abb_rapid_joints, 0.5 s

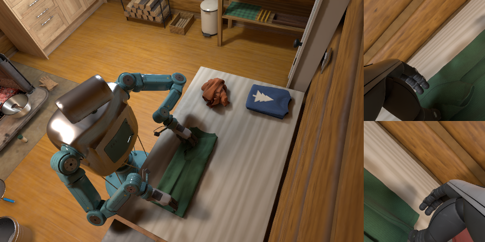R joints 36 23 -27 128 7 -96 35, 528 -171 76, 21 0 -98, 98 0 21, 42, tips 15 18 124, 21 75 125, 4 75 125. L joints 63 46 -67 139 18 -96 75, 472 159 76, 21 1 -98, -98 -1 -21, 42, tips 15 -18 124, 21 -76 125, 4 -76 125. Torso joints 221. Base. Camera 825 -354 1223, -32 45 -83, 89 43 -11
T_ROB_R: MoveAbsJ [36.3,22.7,-27.5,128.0,7.2,-95.7,35.1], vmax, fine, tool0;
T_ROB_R: g_MoveTo 41.7;
T_ROB_R: Set_thumb [15.3,18.5,124.0];
T_ROB_R: Set_index [21.1,75.2,125.4];
T_ROB_R: Set_middle [4.3,75.2,125.1];
T_ROB_L: MoveAbsJ [63.0,46.3,-67.0,139.3,18.4,-96.1,75.4], vmax, fine, tool0;
T_ROB_L: g_MoveTo 42.4;
T_ROB_L: Set_thumb [15.1,-18.2,124.3];
T_ROB_L: Set_index [21.4,-75.7,125.0];
T_ROB_L: Set_middle [4.3,-75.6,125.0];
Set_torso [221.3];
Set_base [0.0,0.0,0.0];

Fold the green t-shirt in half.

T_ROB_R: MoveAbsJ [46.8,18.1,-24.8,113.5,18.5,-107.3,30.9], vmax, fine, tool0;
T_ROB_R: g_MoveTo 41.9;
T_ROB_R: Set_thumb [15.1,18.6,124.0];
T_ROB_R: Set_index [21.1,75.4,125.4];
T_ROB_R: Set_middle [4.1,74.8,124.9];
T_ROB_L: MoveAbsJ [69.4,42.3,-61.9,126.2,41.7,-97.3,68.9], vmax, fine, tool0;
T_ROB_L: g_MoveTo 42.5;
T_ROB_L: Set_thumb [15.0,-17.7,124.0];
T_ROB_L: Set_index [21.4,-75.8,125.0];
T_ROB_L: Set_middle [3.8,-75.7,125.2];
Set_base [0.0,0.2,0.0];
